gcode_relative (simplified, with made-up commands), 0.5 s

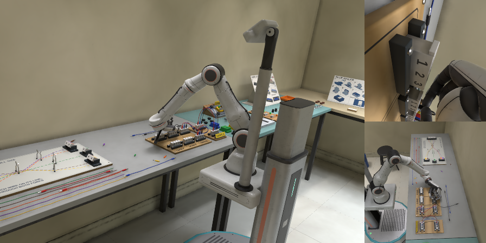R 599 -81 60, -18 -91 -36, 98 -19 0, 0, tips 22 56 154, 26 77 157, 9 64 89, -15 61 79, -32 59 72. Base. Camera -763 1511 785, 61 -73 -31, -74 -66 12

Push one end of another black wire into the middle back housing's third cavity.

G91 G1 X1.8 Y-0.5 Z5.5 A0.0 B0.0 C0.0 S0.3
